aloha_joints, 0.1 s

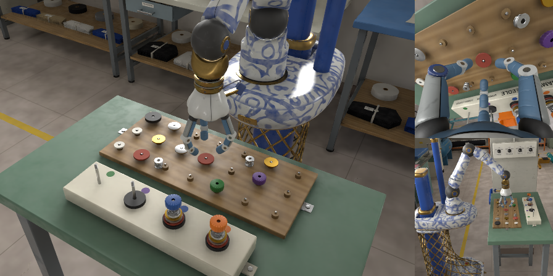R joints -29 24 -28 113 14 46 -44, 470 42 949, 0 -1 -100, 79 62 -1, 48, tips 0 -32 146, 27 16 146, -28 16 147. Torso joints 542. Base. Camera 1065 374 1498, -69 -38 -62, -50 87 2
[-0.510, 0.412, -0.480, 1.979, 0.244, 0.807, -0.774, 0.34, 0.000, -0.032, 0.146, 0.027, 0.016, 0.146, -0.028, 0.016, 0.147, 0.542, 0.000, 0.000, 0.000]

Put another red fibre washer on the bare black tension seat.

[-0.507, 0.417, -0.478, 1.979, 0.247, 0.806, -0.776, 0.34, 0.000, -0.032, 0.146, 0.027, 0.016, 0.146, -0.027, 0.016, 0.147, 0.542, 0.000, 0.000, 0.000]
